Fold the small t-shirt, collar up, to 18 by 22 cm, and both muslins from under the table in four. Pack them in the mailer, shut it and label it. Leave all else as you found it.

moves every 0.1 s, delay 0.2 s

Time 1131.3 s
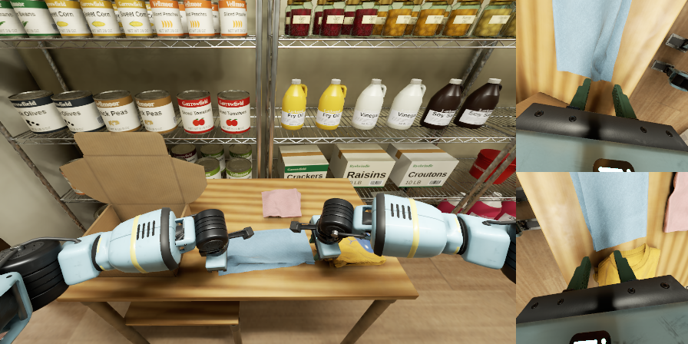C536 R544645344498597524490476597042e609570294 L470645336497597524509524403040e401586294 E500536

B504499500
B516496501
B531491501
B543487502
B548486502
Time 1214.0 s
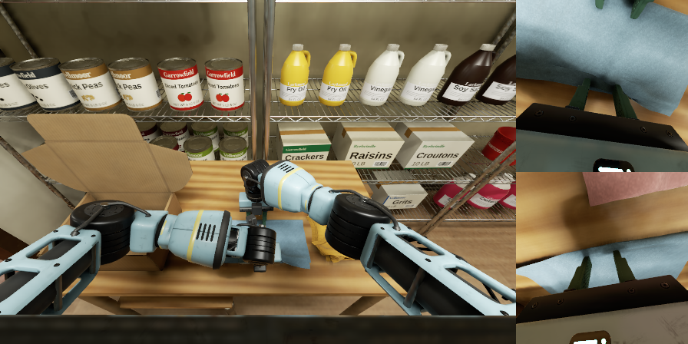C544 R497660347501598479600500505040e544584302 L499660318499596527600500505042e425588301 E500544

R500503500
R500504500 L500503500
hold
hold
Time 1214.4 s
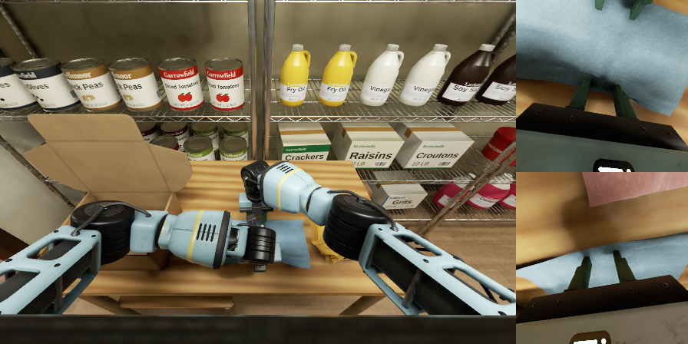C544 R497661347501598479600500505040e543584302 L499660318499596527600499505041e425588301 E500544

R500503500
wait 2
R500503500500501501495 L499503500500500501494
hold
R500502500500500500500
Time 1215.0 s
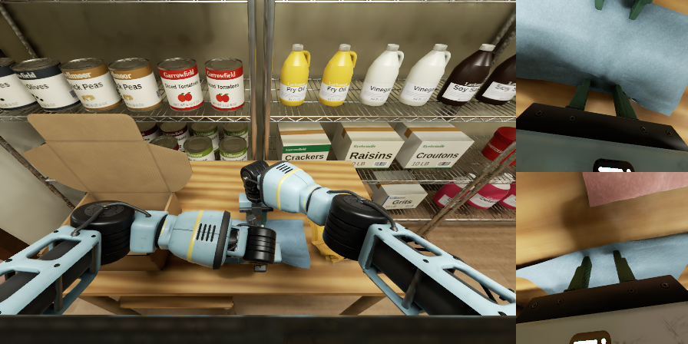C544 R497661347501598479600500505038e543584302 L499660318499596527600499505041e425588301 E500544

hold
R500503500500500500494 L498503501499500500494
hold
L498503500500499501500
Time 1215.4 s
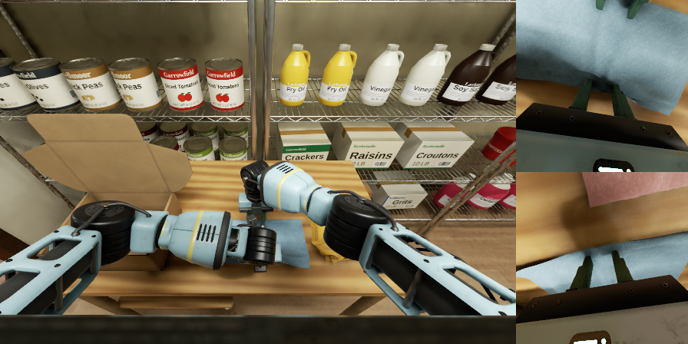C544 R497660347501598479600500505030e543584302 L499660318500596527600499505030e425588301 E500544

hold
R501503500499500500493 L499503500500500501494
L499504501
hold
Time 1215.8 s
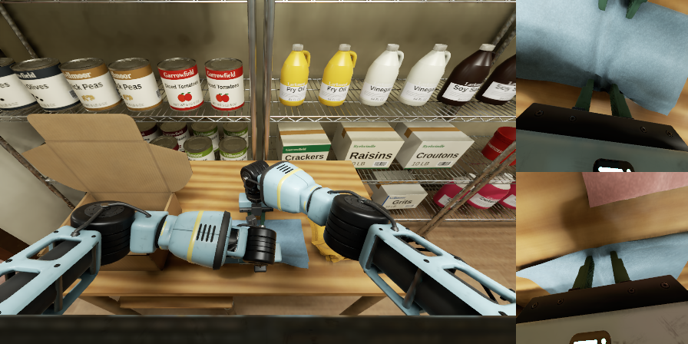C544 R497661347501598479600500505024e543584302 L499660318499596527600499505024e425588301 E500544

hold
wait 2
R500504500500500500493 L498503500500500501493
hold
R500503499 L498504501
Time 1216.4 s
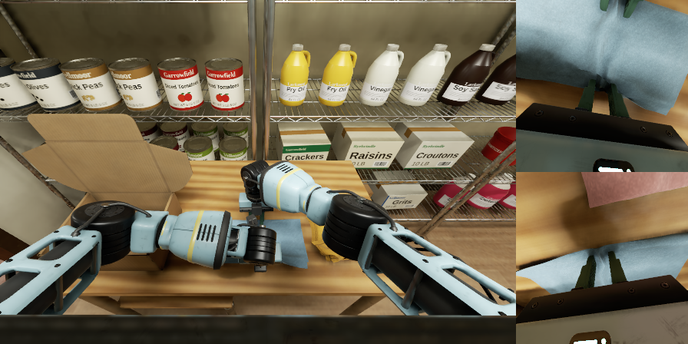C544 R497661347501598479600500505018e543584302 L499660318499596527600499505021e425588301 E500544

hold
R501503500500500500494 L498504501499499501494
hold
R501504500
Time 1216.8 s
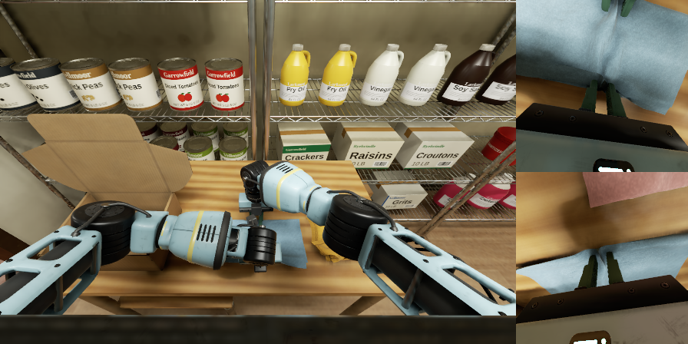C544 R497660347501598479600500505012e543584302 L499660318499596527600499505012e425588301 E500544

L498504500500500500500
R501504499499500500495 L498503500500500500496
L498504500
R501503500 L498504500500500501497
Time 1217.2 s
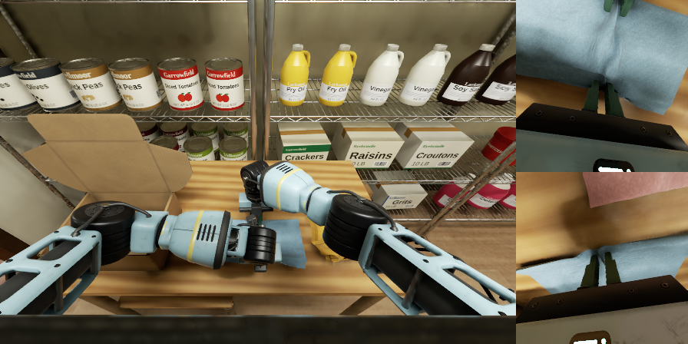C544 R497661347501598479600500505006e543584302 L499660318500596527600499505008e425588301 E500544

R501503499500500500500
hold
R501504500500500500495
hold
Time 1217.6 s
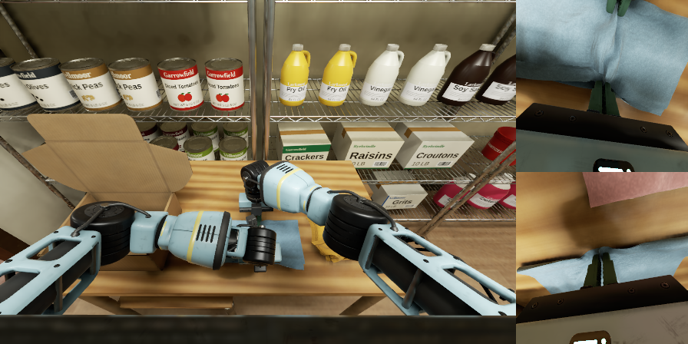C544 R497660347501598479600500505006e544584302 L499660318500596528600499505003e425588301 E500544

hold
hold
R501503500
hold
hold
R501504500
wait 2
R501503500
hold
R501504500
hold
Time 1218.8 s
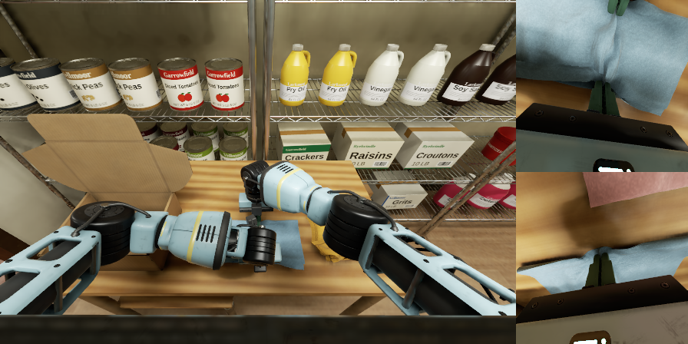C544 R497661347501598479600500505002e543584302 L499660318500596528600499505003e425588301 E500544

hold
R501503500
hold
R501504500
hold
hold
hold
hold
R501503500
hold
hold
R501504500
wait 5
R501503500
hold
hold
R501504500
hold
hold
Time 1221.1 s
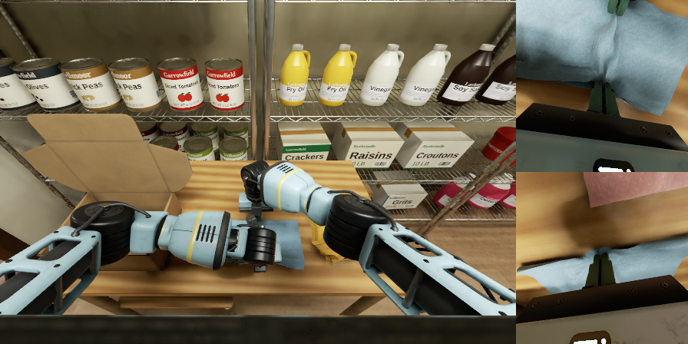C544 R497661347501598479600500505002e543584302 L499660318499596528600499505003e425588301 E500544

hold
hold
hold
R501503500
hold
R501504500
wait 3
R501503500
hold
R501504500
hold
hold
R501503500 L499503500
R501502500
R501501500 L498502500
L498501500
R501500500 L499500500
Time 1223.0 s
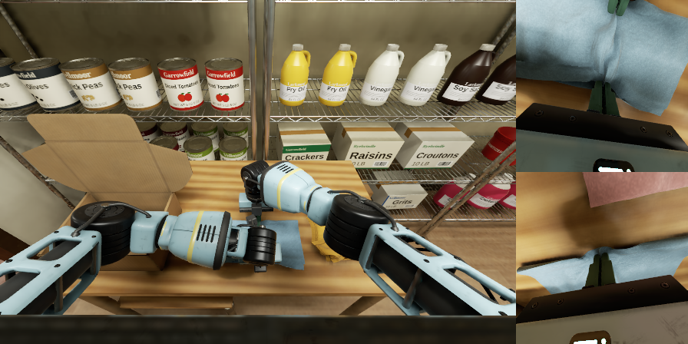C544 R497660347501598479600500505002e544584302 L499660318499596528600499505003e425588301 E500544

R500499500
L500500500
R500500499
hold
